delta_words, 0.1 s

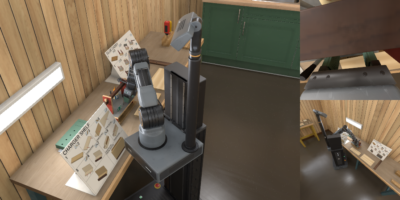R -202 1207 1596, -26 96 14, 42 -1 91, 60. Base. Camera 1305, -3 61 79, 100 5 0

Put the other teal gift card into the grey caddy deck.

R right 3 up 15 near 2 B500500500
